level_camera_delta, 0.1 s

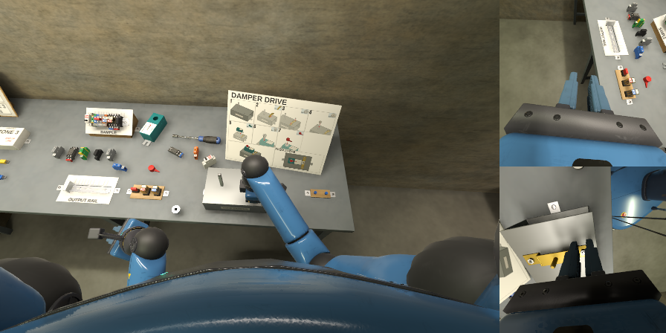R 14 783 306, 0 100 -1, -7 -1 -100, 14. L -386 676 147, -73 64 22, 30 1 95, 22. Base. Camera 881, 0 87 49, 100 0 0

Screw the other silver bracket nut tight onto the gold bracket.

R499500501500499500486 L500500500 B500500500
